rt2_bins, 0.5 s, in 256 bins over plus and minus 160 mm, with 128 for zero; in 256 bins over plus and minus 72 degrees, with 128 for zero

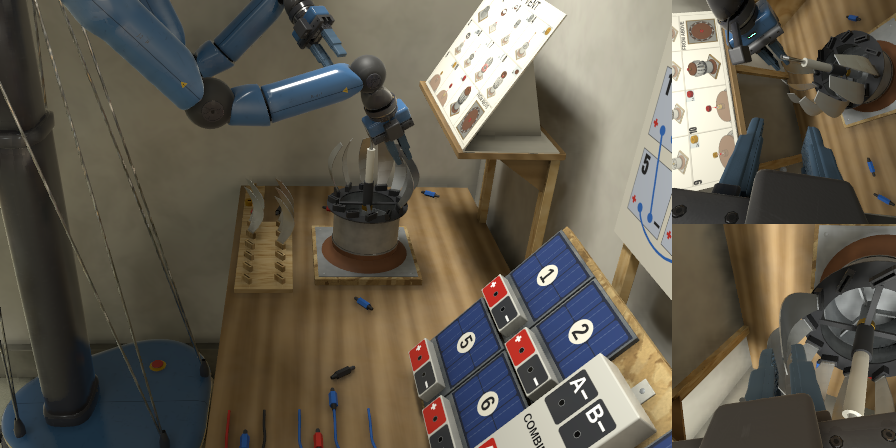R 711 -43 293, 42 22 -88, -88 -15 -45, 15. L 568 158 448, 52 -63 -59, -48 36 -80, 38. Base. Camera 451 -1423 893, 8 87 -49, 100 -6 4

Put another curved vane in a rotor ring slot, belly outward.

0 75 84 140 127 128 144 214 128 128 128 128 128 128 153 128 128 128
